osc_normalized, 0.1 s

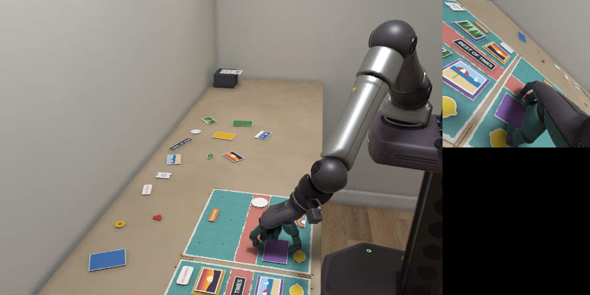R 329 552 790, -4 -1 -100, 99 15 -4, 38, tips 15 11 115, 15 83 115, 7 44 72, -10 41 61, -22 40 56. Base. Camera 169 1287 1439, 33 -83 -45, -93 -37 -2

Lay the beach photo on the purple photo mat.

[0.001, -0.002, 0.026, 0.000, 0.000, 0.000, 0.20, 0.001, 0.004, -0.012, 0.000, -0.011, -0.019, 0.000, 0.000, 0.000, 0.000, 0.001, 0.016, 0.000, -0.003, 0.012, 0.000, 0.000, 0.000]
